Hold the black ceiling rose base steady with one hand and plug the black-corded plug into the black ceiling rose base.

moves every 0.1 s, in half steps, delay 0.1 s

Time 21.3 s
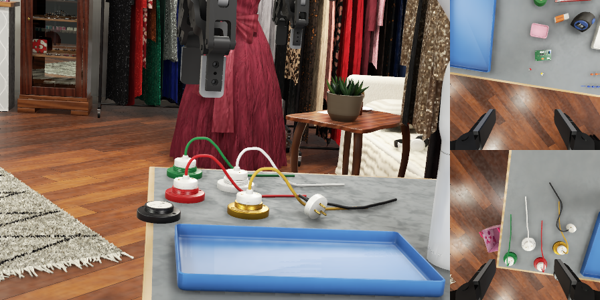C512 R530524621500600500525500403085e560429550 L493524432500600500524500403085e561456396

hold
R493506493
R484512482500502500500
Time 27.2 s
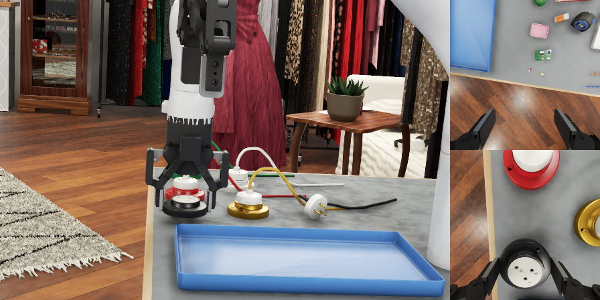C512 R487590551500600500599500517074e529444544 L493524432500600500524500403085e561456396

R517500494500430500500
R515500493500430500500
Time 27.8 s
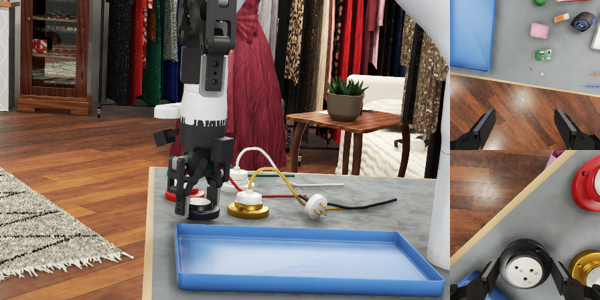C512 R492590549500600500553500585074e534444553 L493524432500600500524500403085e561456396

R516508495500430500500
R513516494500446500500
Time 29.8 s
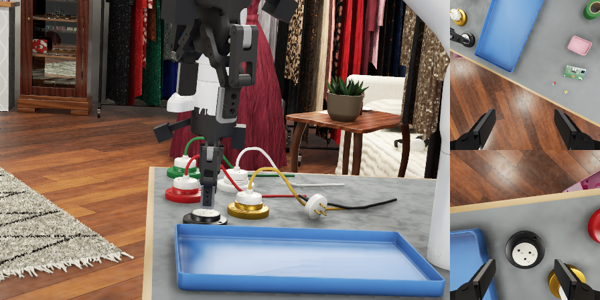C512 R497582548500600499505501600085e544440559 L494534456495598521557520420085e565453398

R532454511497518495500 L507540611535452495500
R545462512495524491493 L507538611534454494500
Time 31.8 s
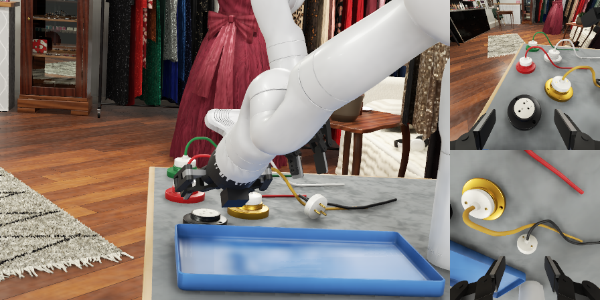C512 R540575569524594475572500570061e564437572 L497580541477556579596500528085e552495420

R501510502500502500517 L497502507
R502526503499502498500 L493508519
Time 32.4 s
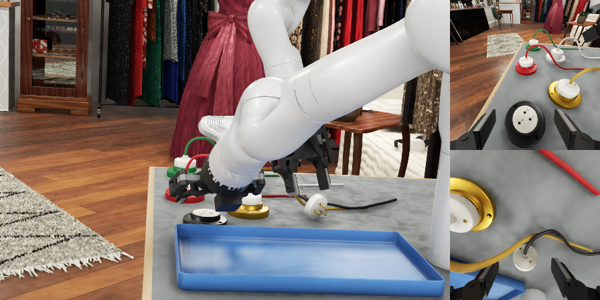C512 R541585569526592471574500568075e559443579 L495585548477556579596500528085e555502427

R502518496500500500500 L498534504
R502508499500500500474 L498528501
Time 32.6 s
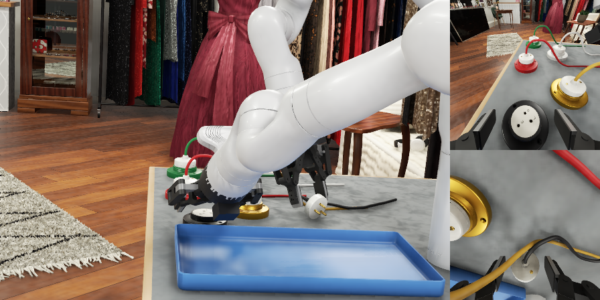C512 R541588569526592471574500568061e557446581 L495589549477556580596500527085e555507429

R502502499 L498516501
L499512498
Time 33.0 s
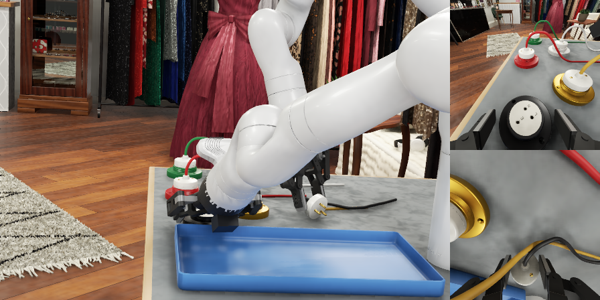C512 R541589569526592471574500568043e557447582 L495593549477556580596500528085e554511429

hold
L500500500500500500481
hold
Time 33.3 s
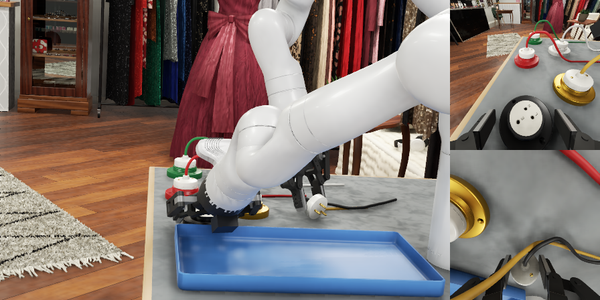C512 R541589569526592471574500568043e557446582 L495593549477556580596500528085e554512429

hold
hold
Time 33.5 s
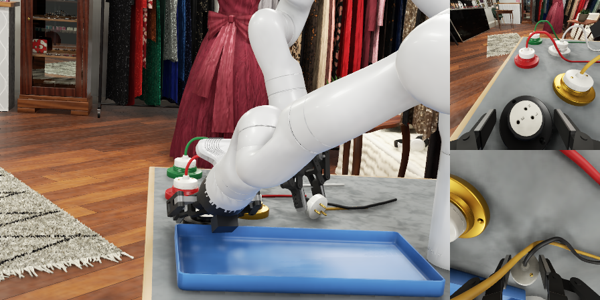C512 R541589569526592471574500568043e557446582 L495593549477556580596500528078e554512429

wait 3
L502500499500500500490
hold
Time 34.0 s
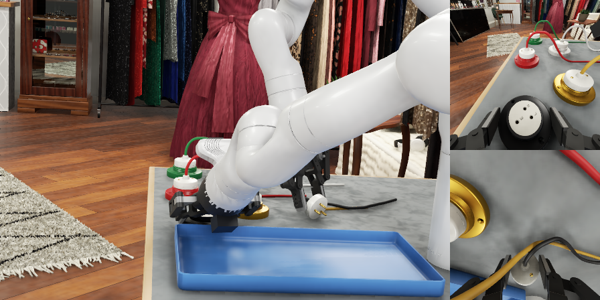C512 R541589569526592471574500568043e557446582 L494593549477556580596500528074e554511429

L500500500
hold
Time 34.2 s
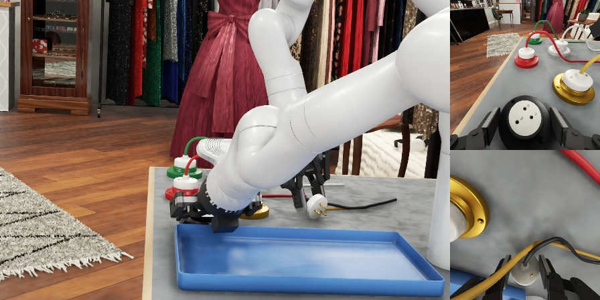C512 R541589569526592471574500568043e557446582 L495593549477556580596500528074e554511429

hold
hold
R500486500
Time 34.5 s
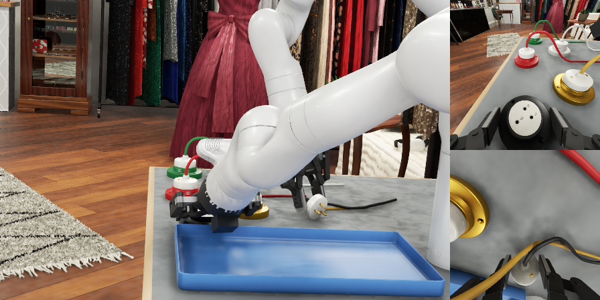C512 R541589569526592471574500568043e557446582 L495593549477556580596500528074e554511429

R500470500
R497444499498496501500
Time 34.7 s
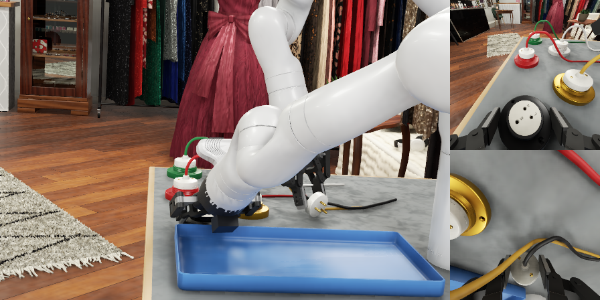C512 R541586569526592471574500568043e559444580 L495593549477556580596500528074e554511429

R497422495492492502500
R495400491485482507500
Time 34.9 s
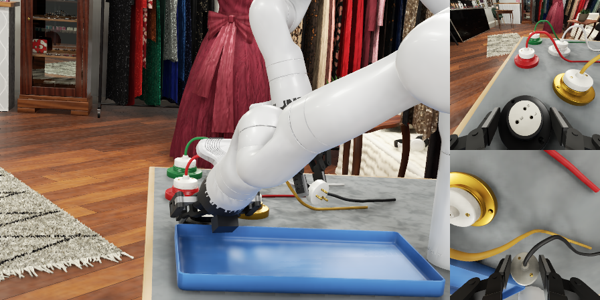C512 R541580569526592471572501569043e560442578 L495593549477556580596500528074e554511429

R494390487476472510500e559470481
R486392485471464513500e550482493
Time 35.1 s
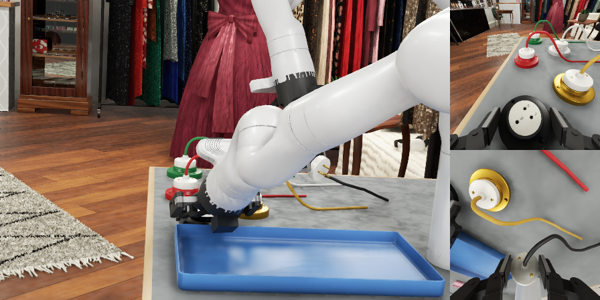C512 R540565567525591466563511577043e570436572 L495593549477556580596500528074e554511429

R482402485468462517500
R474422488468458520500
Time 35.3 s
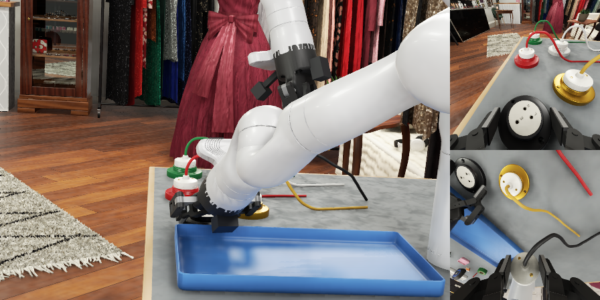C512 R538554565525588460550523583043e574434571 L495593549477556580596500528074e554511429

R463446490467454523500
R457464491466450525500
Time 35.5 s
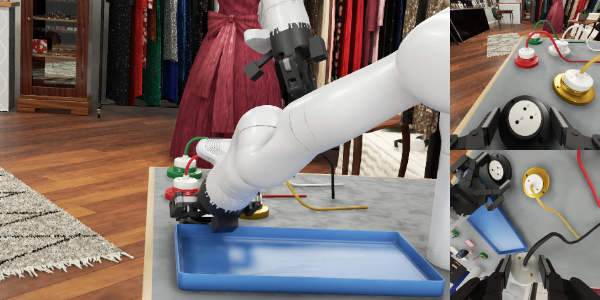C512 R534547564525586455532537587043e575436574 L495593549477556580596500528074e554511429

R449482494467448530500
R444498497467446534500
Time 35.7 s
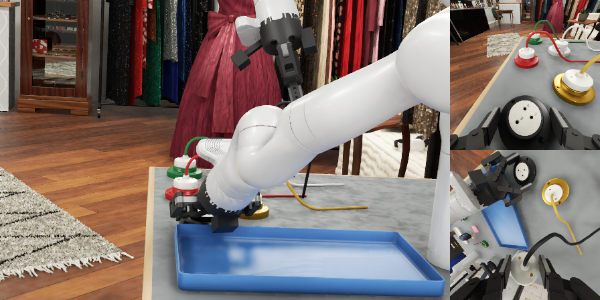C512 R531545564525583451516547587043e574437577 L495593549477556580596500528074e554511429

R441506496468446536500e477564573
R441508496469448538500
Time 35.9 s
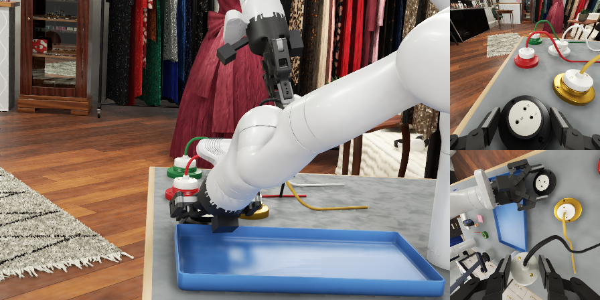C512 R524545563525580446491558581043e572443584 L495593549477556580596500528074e554511429

R442508498470450539500
R441508496468452540500
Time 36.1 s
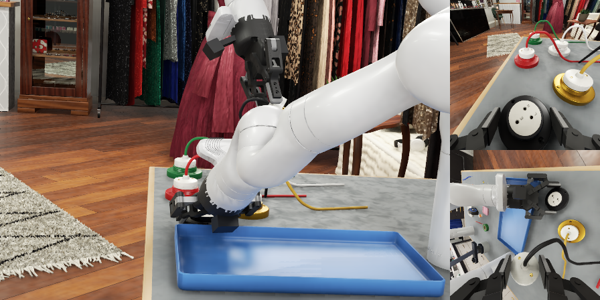C512 R516546563524577440461564566043e568454595 L495593549477556580596500528074e554511429

R441506496469452542500
R444508497471454541500
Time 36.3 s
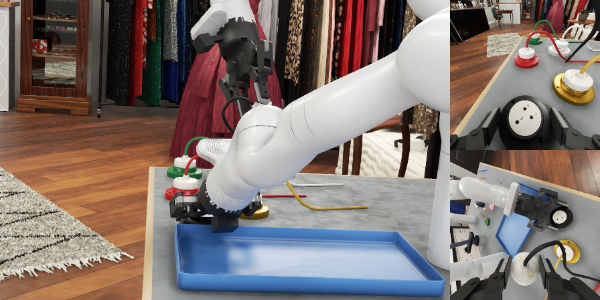C512 R511546563524574437444564553043e566458598 L495593549477556580596500528074e554511429

R446508496472456543500
R449512494474458542500e468582540
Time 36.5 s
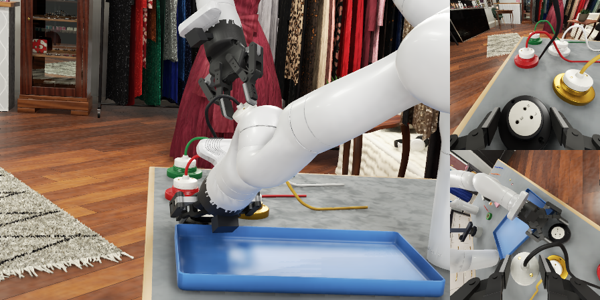C512 R504547562523570432423555531043e560470604 L495593549477556580596500528074e554511429

R454516493474460542500e471586537
R460530489477462542500e474580530
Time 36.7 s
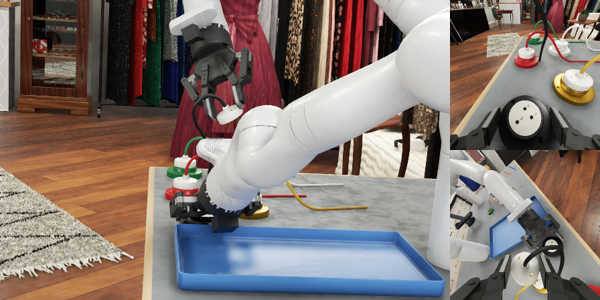C512 R500548562523568430413547517043e558474607 L495593549477556580596500528074e554511429

R466542483477464542500e477574524
R476556477478466541500e480572521
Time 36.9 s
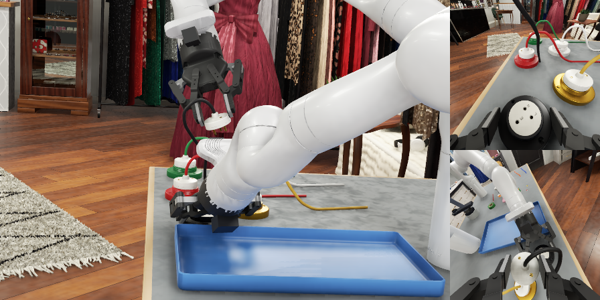C512 R495553560523564427404529496043e553488611 L495593549477556580596500528074e554511429

R489578471483468541500e493576523
R499592463487472536500
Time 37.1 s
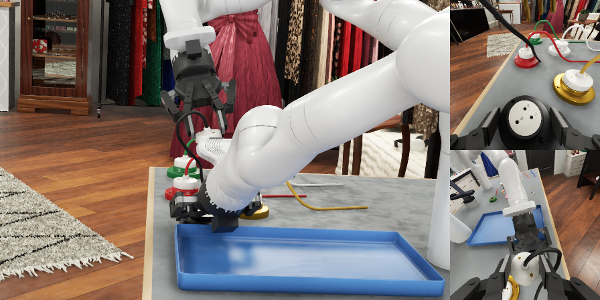C512 R493559558522562425403517485043e552492612 L495593549477556580596500528074e554511429

R504586460491482524500
R509570464496490512500
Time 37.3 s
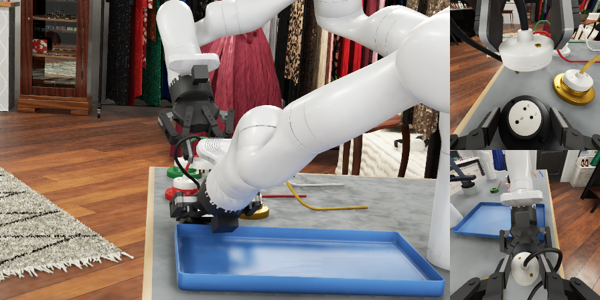C512 R493572552523561424404502473043e552504616 L495593549477556580596500528074e554511429

R508552471499496505500
R506538482
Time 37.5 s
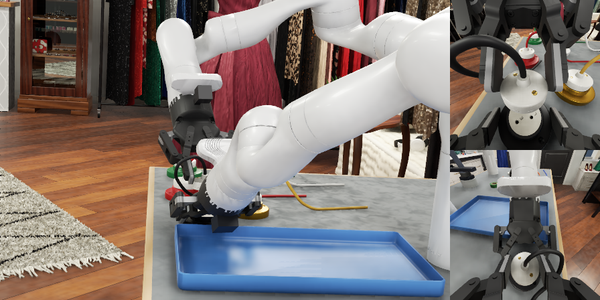C512 R495578549523561424404500471043e551507616 L495593549477556580596500528074e554511429

R501520495
R500508500
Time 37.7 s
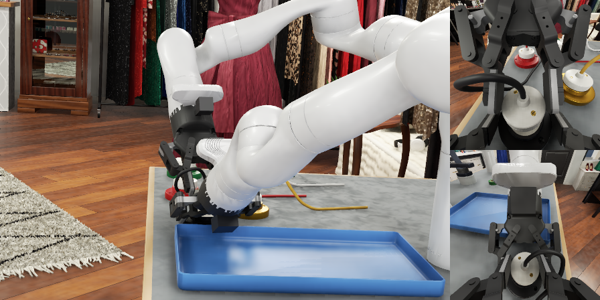C512 R495580548523561424404500471043e551508616 L495593549477556580596500528074e554511429

R500502500
hold
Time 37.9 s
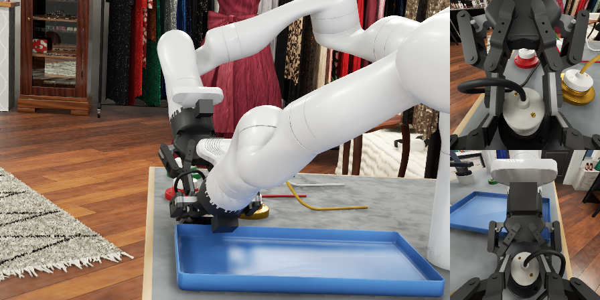C512 R495581548522561424404500472043e552509616 L495593549477556580596500528074e554511429

hold
hold
R500500500501502502500
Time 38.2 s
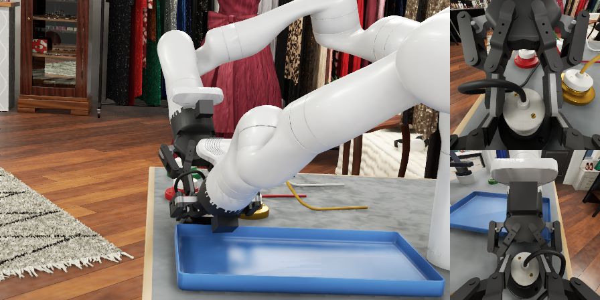C512 R495581548523561424404500472043e552509616 L495593549477556580596500528074e554511429

R503500501502504503500
R503502501500504504500
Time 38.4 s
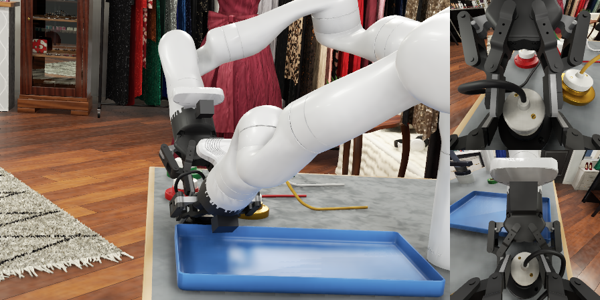C512 R495581548521562424404499472043e552508617 L495593549477556580596500528074e554511429

R501506502
R500508500
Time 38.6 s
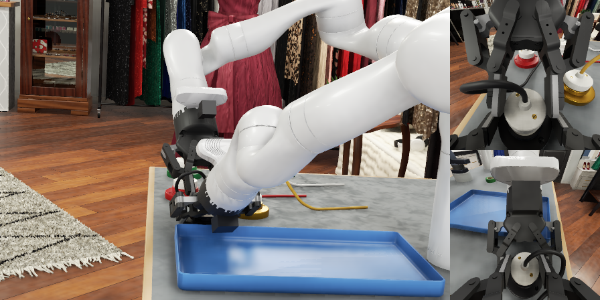C512 R495581548519562424404498474043e554508617 L495593549477556580596500528074e554511429

R500510500
R500508500
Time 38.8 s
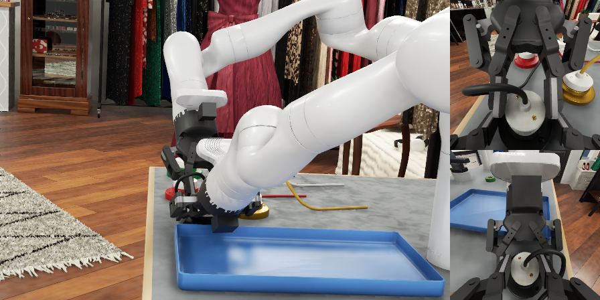C512 R495582548519562424404498474043e554509617 L495593549477556580596500528074e554511429

R500506500
hold
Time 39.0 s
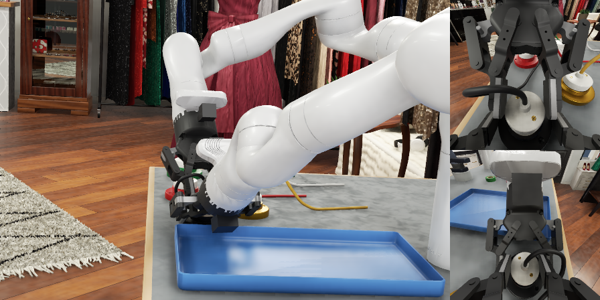C512 R495582548520562424404498473043e554509617 L495593549477556580596500527074e554511429

hold
R500508500
R500512500
R500516500
R500520500503502501500
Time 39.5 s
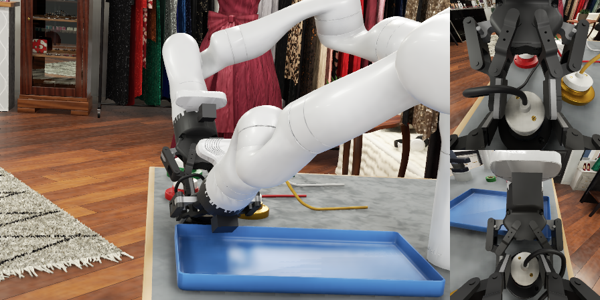C512 R495582548520562424404498473043e554509617 L495593549477556580596500527074e554512429

R500520500
R500520500
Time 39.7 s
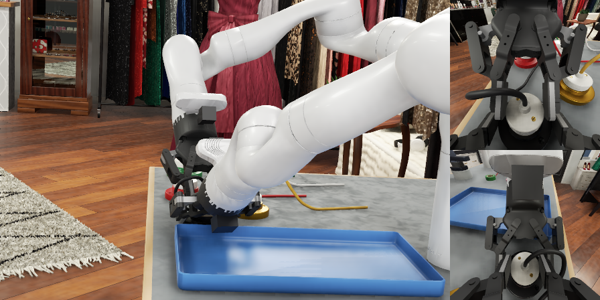C512 R495584548520562424404497473043e554509617 L495593549477556580596500527074e554512429

R500524500
R500526500
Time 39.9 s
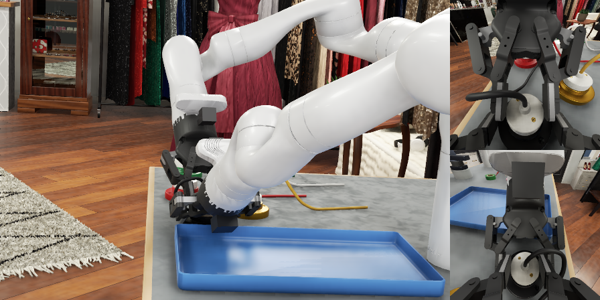C512 R495584548520562424404497473043e554510617 L495593549477556580596500527074e554512429

R500528500
R500528500
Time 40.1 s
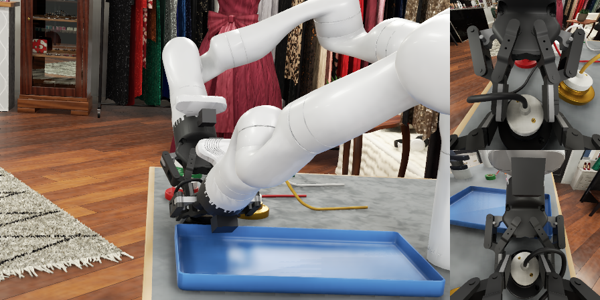C512 R495585548520562424404497473044e553511618 L495593549477556580596500527074e554512429

R501528502
hold
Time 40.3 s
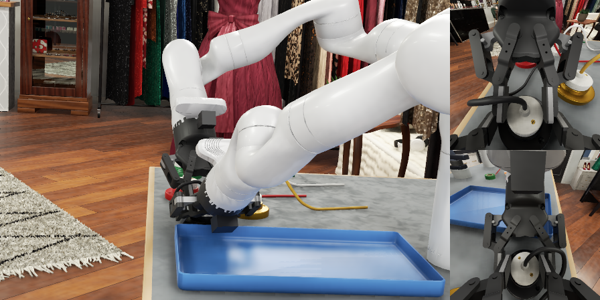C512 R495585548520562424404498473044e553511617 L495593549477556580596500527074e554512429

hold
hold
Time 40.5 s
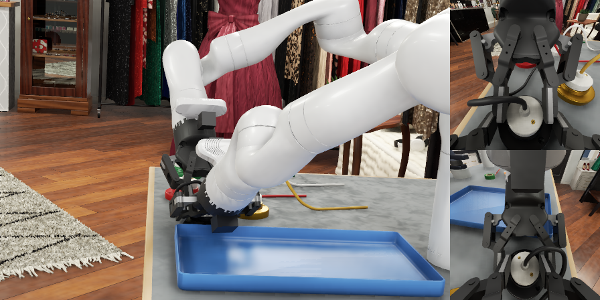C512 R495586548519562424404497474044e554511618 L495593549477556580596500527074e554512429

R501514502
R501502502
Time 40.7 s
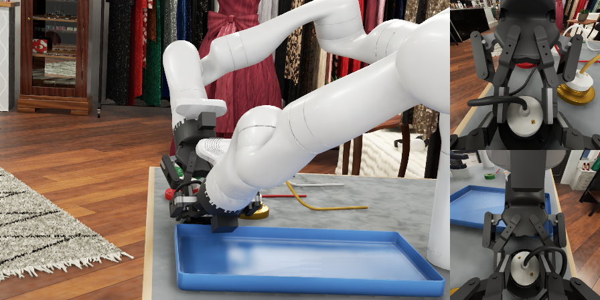C512 R495586548519562424404497474043e554511618 L495593549477556580596500528074e554512429

R501496502
R500492500
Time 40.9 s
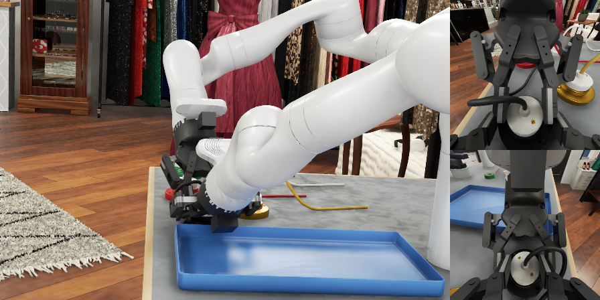C512 R495586548519562424404497474043e554511618 L495593549477556580596500528074e554511429

R499492498
hold
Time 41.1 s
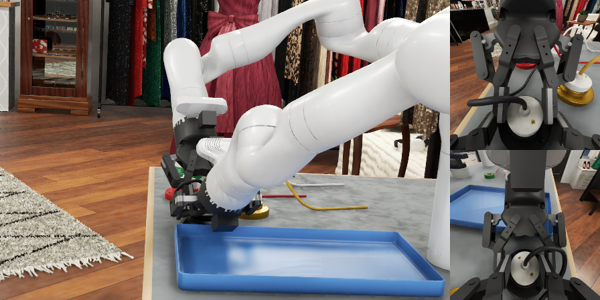C512 R495585548519563424404497474043e554510618 L495592549477555580596500527074e554511429

hold
R500502500
R500506500499500498510
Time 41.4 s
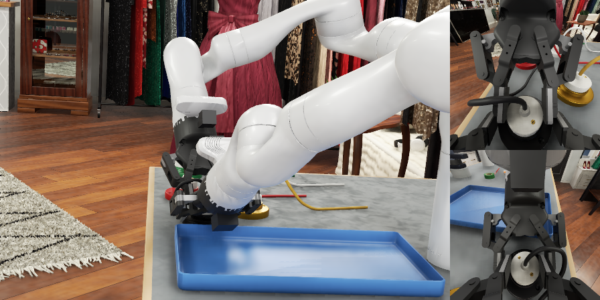C512 R495585548519563425404498474043e554510618 L495592549477555580596500528074e554511428

hold
R500502500500500500500
